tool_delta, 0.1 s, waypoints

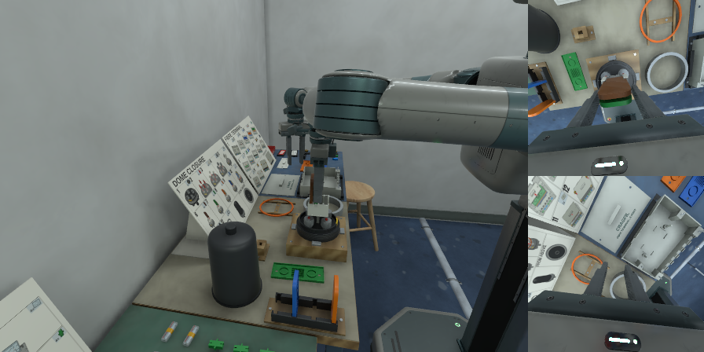R 113 433 1088, 0 100 0, 98 0 19, 39. L 153 415 773, 0 100 0, 24 0 97, 74. Base. Camera 601, -2 41 91, 100 4 0

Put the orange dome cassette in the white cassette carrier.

R500500500500500499500 L489500496500500500500 B500500500
